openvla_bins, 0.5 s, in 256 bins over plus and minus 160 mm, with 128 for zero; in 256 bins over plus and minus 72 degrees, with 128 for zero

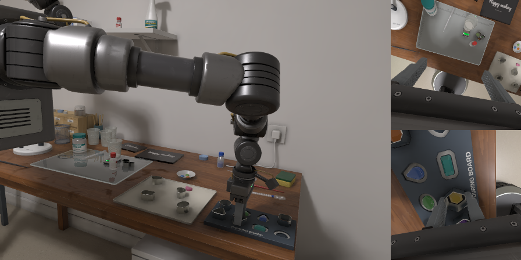R 132 259 784, -6 97 22, -39 18 -90, 37. L -469 -209 1004, 1 89 46, 96 12 -26, 110. Base. Camera 1209, 6 -97 -22

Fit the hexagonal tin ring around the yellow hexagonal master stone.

128 129 128 128 128 128 120 128 128 128 128 128 128 255 128 128 128
